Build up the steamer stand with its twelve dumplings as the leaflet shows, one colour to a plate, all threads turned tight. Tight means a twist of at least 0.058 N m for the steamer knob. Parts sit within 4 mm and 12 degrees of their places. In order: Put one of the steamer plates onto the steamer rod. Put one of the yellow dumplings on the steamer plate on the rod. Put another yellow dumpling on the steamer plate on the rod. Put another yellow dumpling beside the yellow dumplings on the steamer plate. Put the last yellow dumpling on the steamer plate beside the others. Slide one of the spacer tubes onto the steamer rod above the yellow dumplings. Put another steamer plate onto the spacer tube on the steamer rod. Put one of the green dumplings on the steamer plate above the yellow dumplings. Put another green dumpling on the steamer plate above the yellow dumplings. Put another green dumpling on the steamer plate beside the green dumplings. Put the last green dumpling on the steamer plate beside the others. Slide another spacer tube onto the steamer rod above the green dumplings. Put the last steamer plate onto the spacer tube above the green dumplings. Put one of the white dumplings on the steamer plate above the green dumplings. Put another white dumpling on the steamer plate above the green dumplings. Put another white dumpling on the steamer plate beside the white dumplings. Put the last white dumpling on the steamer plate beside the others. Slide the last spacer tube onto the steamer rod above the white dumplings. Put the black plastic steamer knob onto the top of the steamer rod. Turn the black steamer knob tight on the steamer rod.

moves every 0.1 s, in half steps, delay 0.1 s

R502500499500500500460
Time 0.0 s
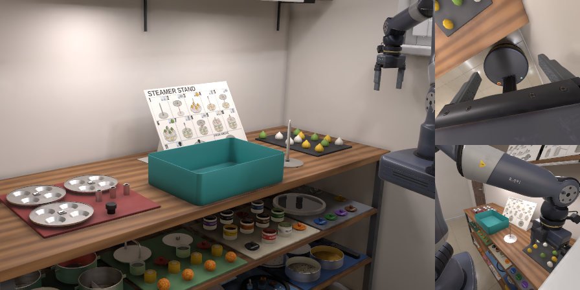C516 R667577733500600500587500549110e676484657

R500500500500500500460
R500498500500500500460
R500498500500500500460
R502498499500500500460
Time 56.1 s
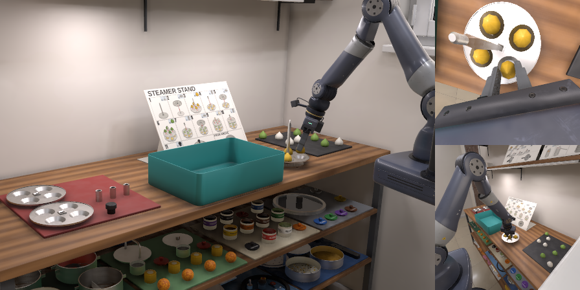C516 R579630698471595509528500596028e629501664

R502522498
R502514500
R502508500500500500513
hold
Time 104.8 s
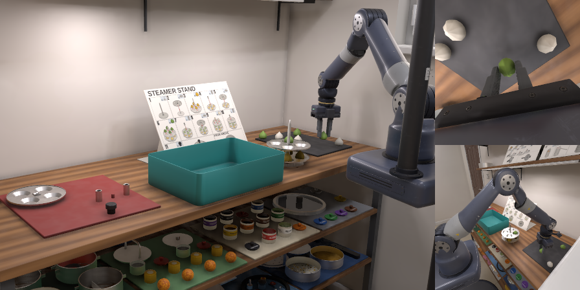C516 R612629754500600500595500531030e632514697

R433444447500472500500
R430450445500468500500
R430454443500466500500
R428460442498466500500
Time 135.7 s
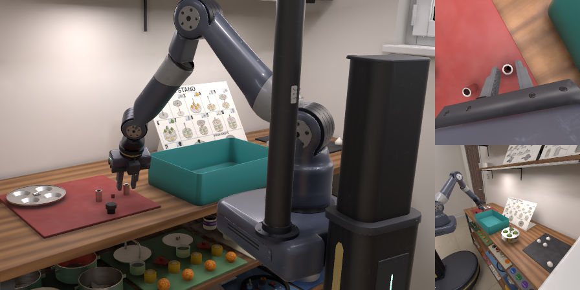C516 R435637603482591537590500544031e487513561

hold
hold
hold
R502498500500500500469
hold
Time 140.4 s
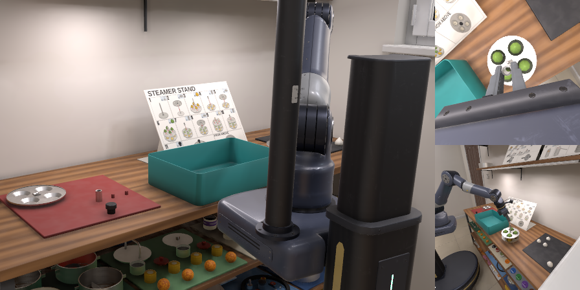C516 R570594697484591538592500539016e563513597

hold
hold
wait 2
R497498495
hold
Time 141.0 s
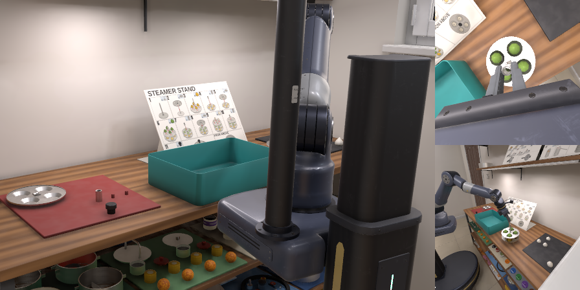C516 R570594698484591538592500539016e563514597

hold
hold
R493502503
R489506508
R491504509
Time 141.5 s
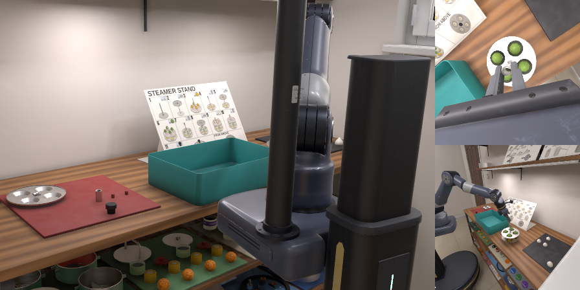C516 R569594698484591538592500539016e563514597

R493500507
R496504501
R498512498
R500516498
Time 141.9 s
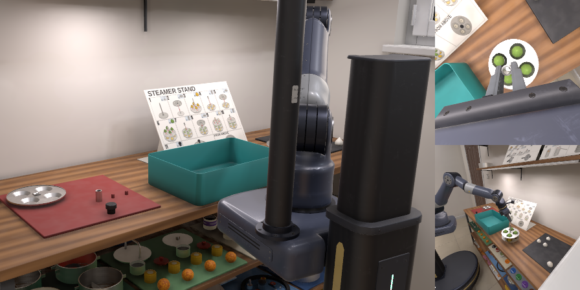C516 R567596700484591538592500539016e562515599

R500518498
R500520498
R500522498
R500526498
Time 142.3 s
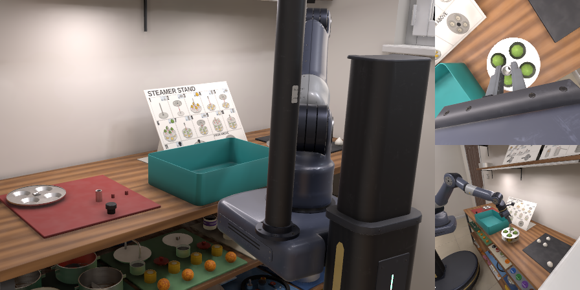C516 R567600700484591538592500539016e562517600

R500532498
R500540498
R500546498
R500548498
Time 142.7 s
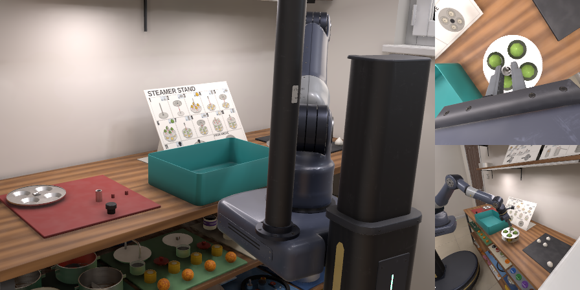C516 R568608700484591538592500539016e563519602

R500548498
R500536498
R500526498
R500514498
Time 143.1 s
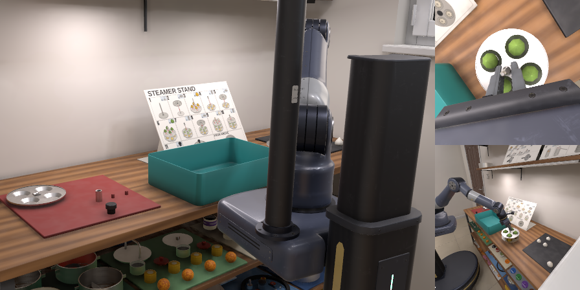C516 R568618700484591538592500539016e563524605

R500508498
hold
hold
R498500498500500500512
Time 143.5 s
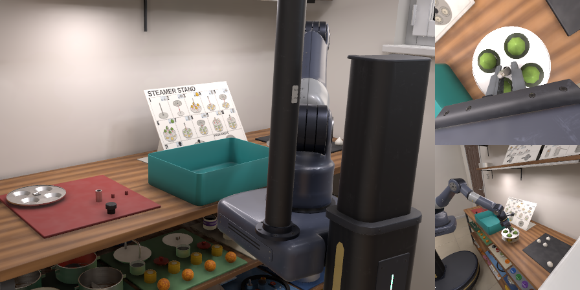C516 R568620700484591538592500539016e564525605

hold
hold
hold
hold
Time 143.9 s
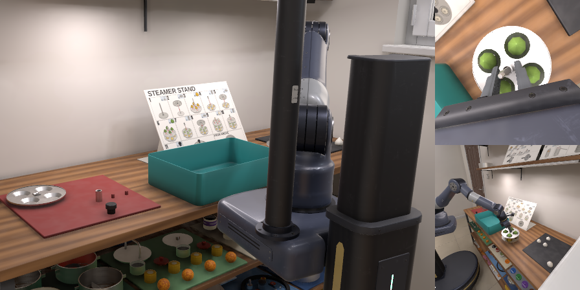C516 R567621700484591538592500539028e564525605

hold
R509480479
R512462459
R492452444
R463454438
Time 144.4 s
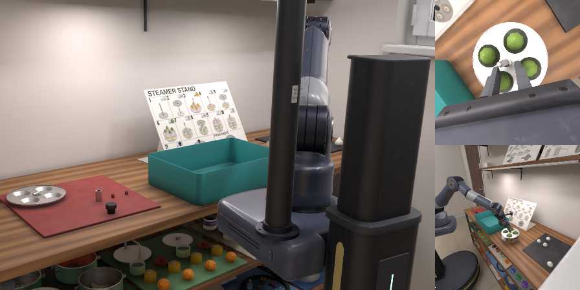C516 R569617696484591538592500539028e564520602

R433464439
R415476444
R407484447
R405486449
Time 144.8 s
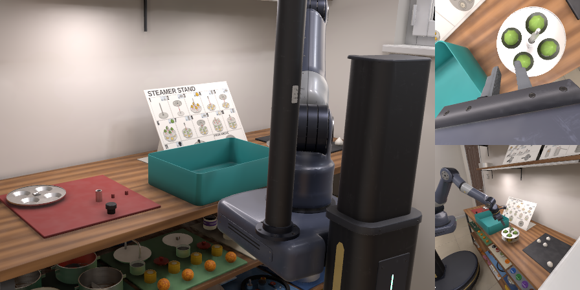C516 R556609683484591538592500539028e557507592

R402488451500498502500
R404490453502496502500
R402492453502496502500
R402494454502496502500
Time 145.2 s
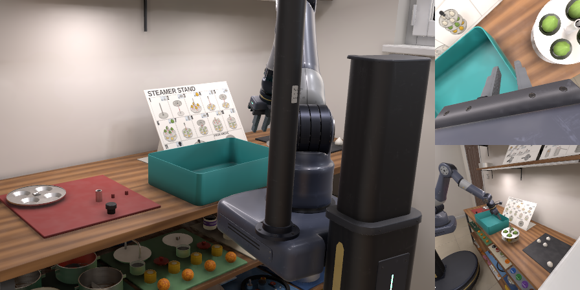C516 R535607672483591539591500540028e547500585

R402496453504496503500
R404496453504496503500
R404496453502496502500
R402496454504494503500
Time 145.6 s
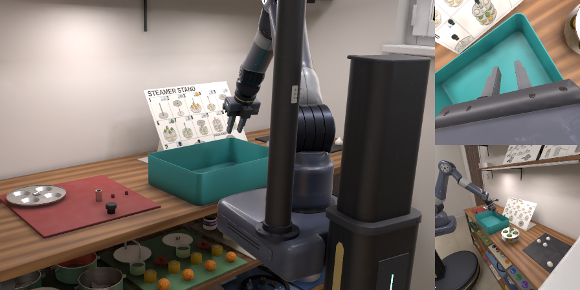C516 R513606662481590540590500543028e538496578

R400498454504494503500
R402500453504494503500
R402500453504496503500
R402502453504496503500
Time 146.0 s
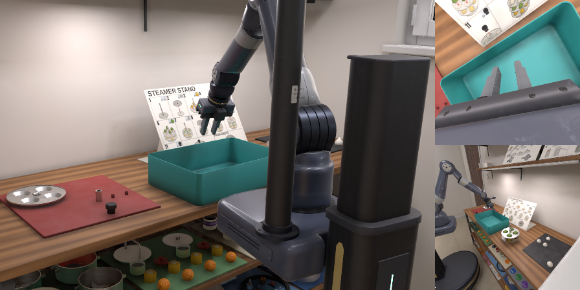C516 R491606652478588542589500546028e529495573

R402504453504494503500
R402504453504494503500
R404504455504494503500
R404506453504494503500
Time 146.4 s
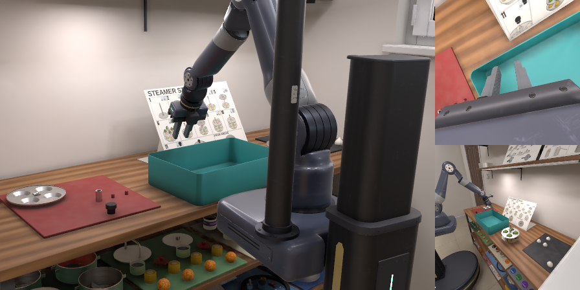C516 R472606643476587543587499549028e519496569

R404508453503494505500
R404508453503494505500
R406510453504494503500
R406512451504494503500
